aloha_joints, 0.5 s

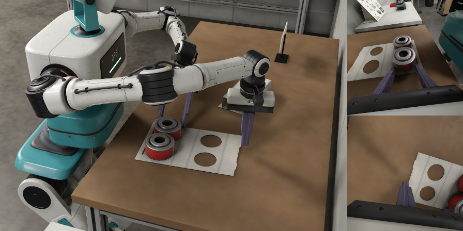R joints 106 4 -109 57 -66 85 -49, 559 -33 44, -1 0 -100, -99 -13 1, 0. L joints 60 65 -72 135 100 -46 -33, 313 44 19, 0 -78 -63, -100 1 0, 68. Torso joints 271. Base. Camera 603 -1158 872, -19 81 -56, 97 23 1
[1.050, 1.138, -1.259, 2.352, 1.743, -0.796, -0.580, 0.53, 1.851, 0.075, -1.910, 0.989, -1.150, 1.478, -0.855, 0.00, 0.271, 0.000, 0.000, 0.000]

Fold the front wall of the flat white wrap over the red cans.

[1.032, 1.133, -1.278, 2.341, 1.712, -0.795, -0.586, 0.53, 1.815, 0.069, -1.923, 0.981, -1.177, 1.438, -0.857, 0.00, 0.270, 0.000, 0.000, 0.000]
